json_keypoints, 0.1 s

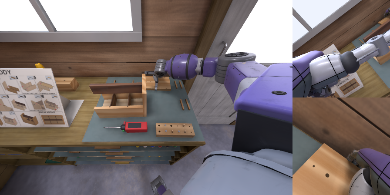R 558 -436 18, 0 0 -100, 78 -62 0, 96, tips 15 -35 108, 21 121 113, 4 121 115, -13 121 113. L 443 241 334, 0 0 -100, -82 58 0, 5, tips 123 -19 42, 24 -45 57, 2 -33 62, -10 -38 59. Base. Head -36 49. Camera 145 -46 501, 53 -39 -75, -59 -81 0
{"right": {"points": [557.9, -436.9, 137.8, 512.4, -400.1, 18.0, 603.1, -472.4, 17.6], "thumb": [15.3, -34.6, 108.0], "index": [21.0, 121.5, 113.1], "middle": [3.5, 120.8, 115.4], "ring": [-12.6, 120.7, 113.0]}, "left": {"points": [443.0, 241.5, 454.5, 433.0, 248.7, 334.5, 453.6, 234.1, 334.5], "thumb": [122.9, -18.7, 41.9], "index": [23.9, -44.9, 57.4], "middle": [2.3, -32.9, 62.1], "ring": [-9.6, -38.0, 58.9]}, "base": [0.0, 0.0, 0.000], "head": [-0.635, 0.855]}

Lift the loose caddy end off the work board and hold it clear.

{"right": {"points": [557.7, -436.7, 136.5, 512.6, -400.3, 16.5, 603.3, -472.5, 16.5], "thumb": [14.2, -32.9, 108.7], "index": [21.0, 121.6, 114.0], "middle": [3.6, 118.8, 115.7], "ring": [-12.5, 118.6, 113.7]}, "left": {"points": [443.1, 241.1, 454.2, 433.1, 248.4, 334.2, 453.8, 233.8, 334.3], "thumb": [123.2, -18.1, 42.5], "index": [23.9, -44.9, 57.3], "middle": [2.0, -33.2, 63.0], "ring": [-9.5, -37.4, 58.8]}, "base": [0.1, 0.1, 0.000]}
